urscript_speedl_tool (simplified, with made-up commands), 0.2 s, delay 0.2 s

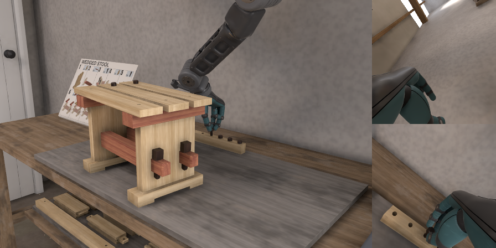R 91 341 1180, 5 100 -5, 69 0 73, 7, tips 15 36 124, 25 59 126, 7 57 124, -10 41 57. L 82 -566 1270, 70 0 72, -63 47 62, 22, tips 16 -21 124, 15 -72 125, 7 -43 74, -10 -40 66. Base. Camera 422, 0 27 96, 100 0 0

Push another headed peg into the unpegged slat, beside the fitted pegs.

right: speedl(in_tool([-0.001, 0.003, -0.067, 0.00, 0.00, 0.00]), a=5)
right: rq_move(255)
right: set_thumb([0.000, 0.000, 0.000])
right: set_index([0.000, 0.000, 0.000])
right: set_middle([0.000, 0.000, 0.000])
right: set_ring([0.000, 0.000, 0.000])
left: speedl(in_tool([0.000, 0.000, 0.000, 0.00, 0.00, 0.00]), a=5)
left: rq_move(197)
left: set_thumb([0.000, 0.000, 0.000])
left: set_index([0.000, 0.000, 0.000])
left: set_middle([0.000, 0.000, 0.000])
left: set_ring([0.000, 0.000, 0.000])
set_base([0.000, 0.000, 0.00])
